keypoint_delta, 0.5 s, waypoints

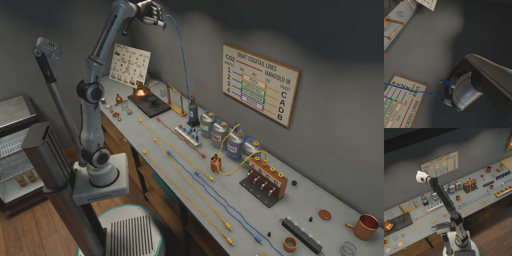R -164 409 1467, 87 47 18, -20 0 98, 1, tips 25 51 154, 25 83 156, 9 64 89, -15 61 79, -32 59 72. Base. Camera 2029, -4 61 79, 100 6 0

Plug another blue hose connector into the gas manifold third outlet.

R499481500500499505501499496t503523488i505478487m500500500r500500500l501500500 B500500500
